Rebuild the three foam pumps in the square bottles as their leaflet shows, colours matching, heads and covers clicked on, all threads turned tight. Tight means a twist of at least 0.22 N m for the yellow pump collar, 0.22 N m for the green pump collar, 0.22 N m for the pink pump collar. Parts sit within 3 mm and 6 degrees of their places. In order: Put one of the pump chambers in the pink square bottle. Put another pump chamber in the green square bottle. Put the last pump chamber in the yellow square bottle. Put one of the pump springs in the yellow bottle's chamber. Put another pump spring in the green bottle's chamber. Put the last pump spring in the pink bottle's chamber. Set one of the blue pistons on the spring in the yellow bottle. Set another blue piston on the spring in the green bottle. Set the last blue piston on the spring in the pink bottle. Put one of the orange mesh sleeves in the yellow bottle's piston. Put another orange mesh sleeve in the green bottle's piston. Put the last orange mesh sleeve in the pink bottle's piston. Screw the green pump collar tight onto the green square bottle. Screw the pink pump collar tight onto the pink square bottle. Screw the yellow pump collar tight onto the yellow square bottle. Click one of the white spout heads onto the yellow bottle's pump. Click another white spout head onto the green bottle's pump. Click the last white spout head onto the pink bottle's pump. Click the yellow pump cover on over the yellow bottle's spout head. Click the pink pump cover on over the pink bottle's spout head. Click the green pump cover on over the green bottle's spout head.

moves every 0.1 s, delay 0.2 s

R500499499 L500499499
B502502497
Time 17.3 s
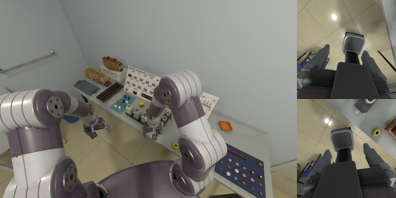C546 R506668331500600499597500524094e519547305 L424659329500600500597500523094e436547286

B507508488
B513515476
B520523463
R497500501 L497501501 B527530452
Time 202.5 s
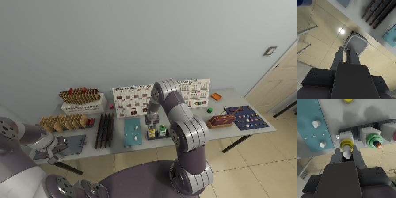C546 R505689355499600500599501513035e516569327 L389655298500600500585500552022e424546267

R500476499500497500500
R494477497500482500500
R488486496500464499500
R485494495500455499500
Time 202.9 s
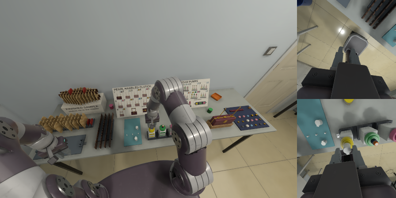C546 R504682355499600500597501523035e517564323 L389655298500600500585500552022e424546267

R484499495500453500500
R484502494500453500500
R484504494500453500500
R484506494500453500500
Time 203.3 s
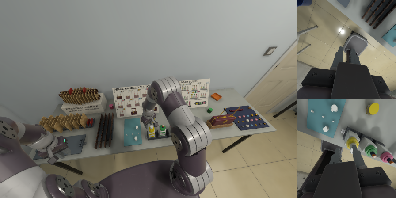C546 R497681353500600500561500579035e513564322 L389655298500600500585500552022e424546267

R484507494500453500500
R484507494500453500500
R485508494500453501500
R485510495501453501500
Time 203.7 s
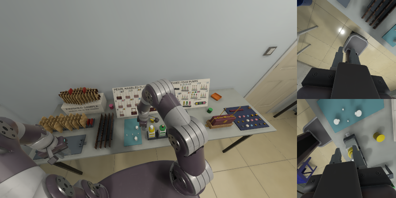C546 R491684352500600500505500600035e509566321 L389655298500600500585500552022e424546267

R484512495501453500500
R484514494500453500500
R484516494500453501500
R485519494501453501500
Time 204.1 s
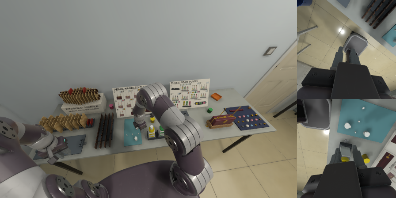C546 R483690349500600500433501574035e502571322 L389655298500600500585500552022e424546267

R485523495501453500500
R485532495501454500500
R486538495500459501500
R491536496500472501500
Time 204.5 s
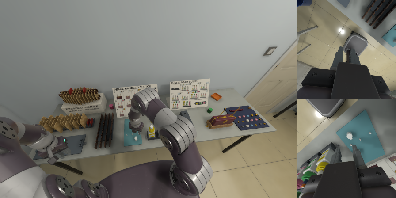C546 R477698347501600500403501522035e497577322 L389655298500600500585500552022e424546267

R496529498501486501500
R499516499501495501500
hold
hold
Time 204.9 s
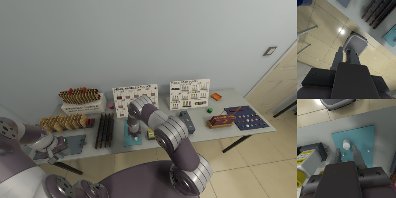C546 R473713346500600500401500487035e492592325 L389656297500600500585500552022e424546267

hold
R502509500
R502518500
R501521499
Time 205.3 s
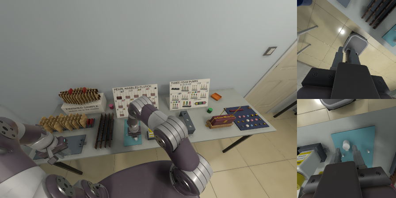C546 R473714346500600500401500487035e491593325 L389655298500600500585500552022e424546267

R501517499
R501510499
hold
hold
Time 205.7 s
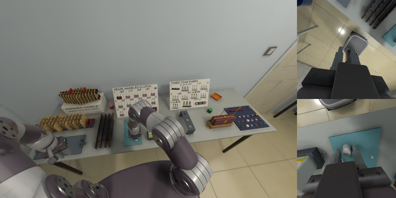C546 R473722346500600500401500487035e491599326 L389655297500600500585500552022e424546267

hold
R501499500500501500465
hold
hold
hold
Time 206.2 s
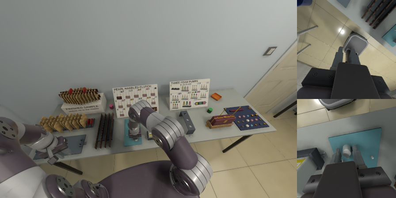C546 R473722346500600500401500488023e491600326 L389655298500600500585500552022e424546267

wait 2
R501486499
R501472499
R501462499
R502456499500501500500
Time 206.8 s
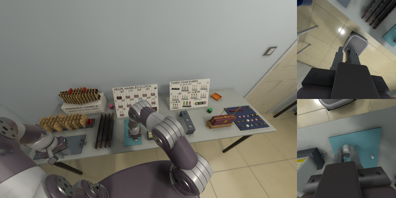C546 R473718346500600500401500488023e491595325 L389656297500600500585500552022e424546267

R506451500499507500500
R511447502499516500500
R520452504499529499500
R527458506499540499500
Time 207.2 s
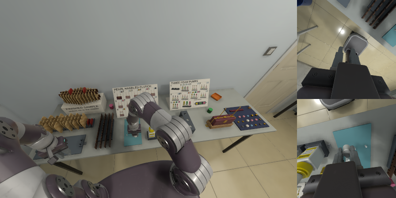C546 R475699347499600501400499495023e497577321 L389656298500600500585500552022e424546267

R530468507499547500500
R530476507499548500500
R531482507499549499500
R531486507499549499500
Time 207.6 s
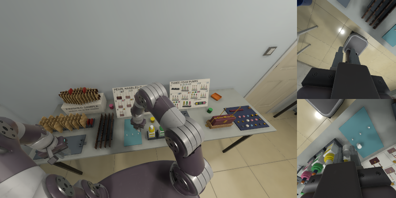C546 R485683349499600501414499551023e507565319 L389655298500600500585500552022e424546267

R531490506499549500500
R531492506500548500500
R531493507500548499500
R531495507499549499500
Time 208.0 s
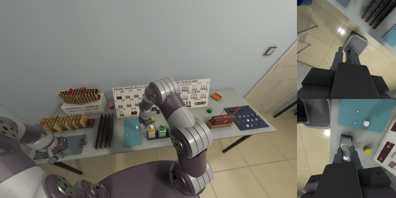C546 R497678352499600500468500595023e515561319 L389655298500600500585500552022e424546267

R530497507499548500500
R530499507500548500500
R530500507500549500500
R530501506500548500500
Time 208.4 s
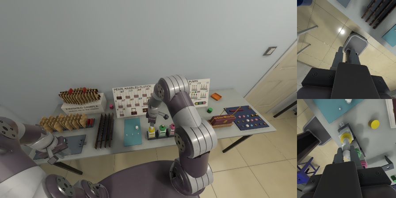C546 R509677356499600500538501593023e522560321 L389655298500600500585500552022e424546267

R530503507500547499500
R529506506500546499500
R524508505500538500500
R517509504500527500500
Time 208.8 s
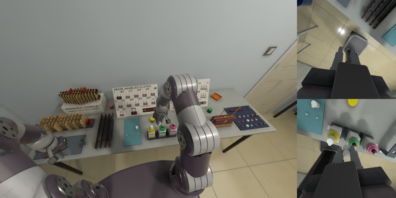C546 R522678359500600500589500546023e529561324 L389655298500600500585500552022e423546267

R509505501500515500500
R503501500
hold
hold
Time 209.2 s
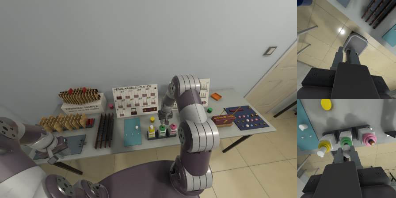C546 R528681360499600500599501513023e532563326 L389655297500600500585500552022e423546267

hold
hold
R500503495
R499507491
R499512493
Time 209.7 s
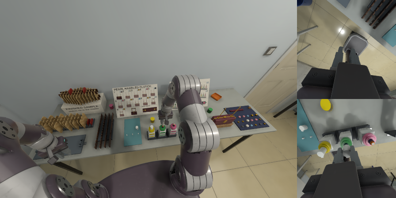C546 R528681360499600500599501513023e532563326 L389655298500600500585500552022e423546267

R500515497
R500514499
R500512499
R501513498
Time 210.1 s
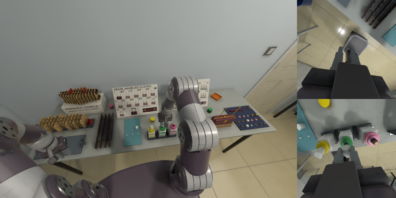C546 R527687358499600500599501513023e531567328 L389655298500600500585500552022e424546267

R501513498
R501510499
hold
R501505499
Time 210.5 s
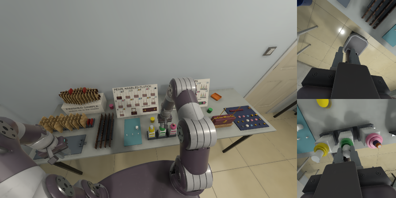C546 R527689359499600500599501513023e531569330 L389656298500600500585500552022e424546268

R501500499
R501496499
R501493499
hold
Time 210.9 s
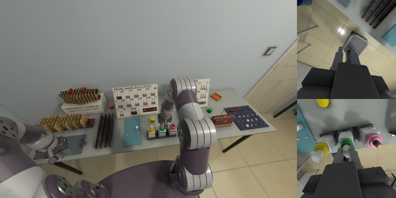C546 R527689358499600500599501513023e531568329 L389655298500600500585500552022e424546267

hold
hold
hold
R500502500
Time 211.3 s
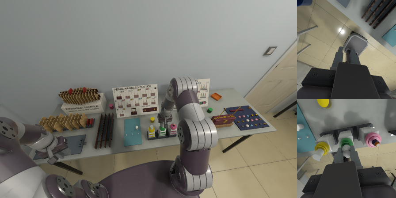C546 R527687358499600500599501513023e531567328 L389655298500600500585500552022e424546267

R500504499
hold
R501500499500501500512
hold
